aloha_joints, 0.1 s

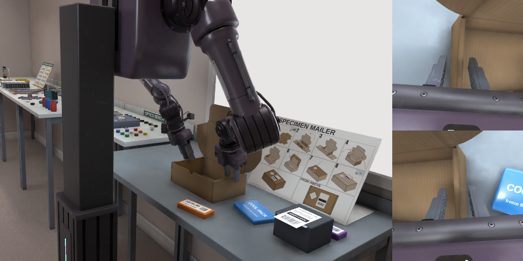R joints 9 30 -54 103 -23 -58 82, 398 -32 86, 37 20 -91, 5 -98 -20, 34. L joints 57 64 -110 109 -16 -30 113, 396 217 86, 37 -19 -91, -3 -98 19, 34. Torso joints 930. Base. Camera -443 -874 505, 61 76 -22, 79 -61 6
[0.989, 1.109, -1.918, 1.907, -0.287, -0.517, 1.972, 0.31, 0.154, 0.530, -0.938, 1.791, -0.402, -1.010, 1.430, 0.31, 0.930, 0.000, 0.000, 0.000]

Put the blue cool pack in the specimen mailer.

[1.031, 1.256, -1.918, 1.987, -0.298, -0.357, 1.947, 0.31, 0.076, 0.574, -0.769, 1.900, -0.645, -0.930, 1.522, 0.42, 0.931, 0.000, 0.000, 0.000]
